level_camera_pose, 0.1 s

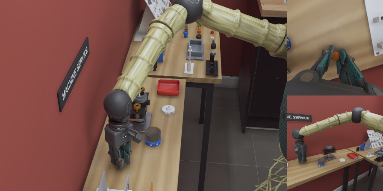R -86 972 1055, -1 100 2, -72 1 -69, 21. Camera 1002, 0 56 83, 100 1 0
R478743514499600502428501431021

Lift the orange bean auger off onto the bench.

R478743514500600502428501431038
